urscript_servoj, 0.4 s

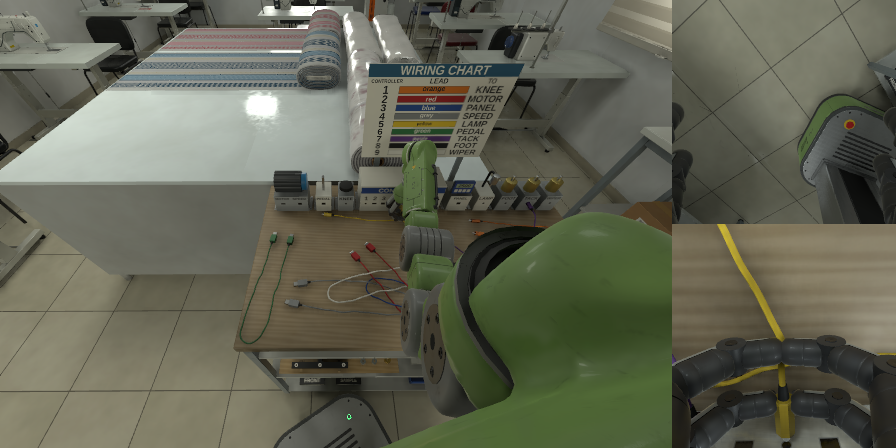R joints 39 27 38 35 135 126 37, 507 -541 29, -2 1 -100, 52 86 0, 0, tips 19 -6 130, 18 4 130, -18 11 129, -18 -12 129. L joints 54 -21 63 72 61 -149 119, 299 499 26, 0 0 -100, 38 -93 0, 126, tips 18 74 147, 18 -74 147, -18 -74 147, -18 74 147. Torso joints 714. Base. Head -30 50. Camera 100 -39 707, 56 -32 -76, -50 -87 0
servoj([0.6777, 0.4707, 0.6629, 0.6181, 2.3580, 2.2075, 0.6532]) # right
rq_move(255) # right
set_thumb([0.019, -0.006, 0.130]) # right
set_index([0.018, 0.004, 0.130]) # right
set_middle([-0.018, 0.011, 0.129]) # right
set_ring([-0.018, -0.012, 0.129]) # right
servoj([0.9442, -0.3733, 1.0969, 1.2498, 1.0596, -2.5976, 2.0758]) # left
rq_move(0) # left
set_thumb([0.018, 0.074, 0.147]) # left
set_index([0.018, -0.074, 0.147]) # left
set_middle([-0.018, -0.074, 0.147]) # left
set_ring([-0.018, 0.074, 0.147]) # left
set_torso([0.714])
set_base([0.000, 0.000, 0.0000])
set_head([-0.5240, 0.8679])

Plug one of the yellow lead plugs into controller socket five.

servoj([0.6735, 0.5458, 0.5950, 0.5849, 2.3848, 2.1636, 0.6843]) # right
rq_move(254) # right
set_thumb([0.019, 0.009, 0.118]) # right
set_index([0.018, -0.020, 0.110]) # right
set_middle([-0.018, -0.013, 0.112]) # right
set_ring([-0.018, 0.012, 0.112]) # right
servoj([0.9417, -0.3727, 1.0968, 1.2490, 1.0583, -2.5974, 2.0776]) # left
set_base([0.000, 0.000, 0.0001])
